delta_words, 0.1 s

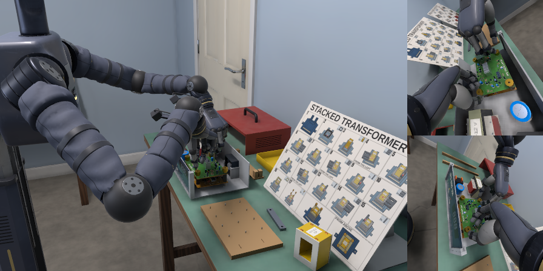R -26 477 998, 0 100 0, 30 0 96, 20, tips 15 29 124, 24 64 125, 6 64 125, -10 40 66, -21 39 59. L 18 495 1129, 0 100 0, -54 0 84, 21, tips 15 -29 124, 24 -64 125, 6 -65 125, -10 -40 62, -22 -40 56. Base. Camera 1397, -1 37 93, 100 2 0

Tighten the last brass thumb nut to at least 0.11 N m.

R right 0 open 1t500500500i500500500m500500500r500500500l500500500 L right 0 close 1t500500500i500500500m500500500r500500502l501501504 B500500500
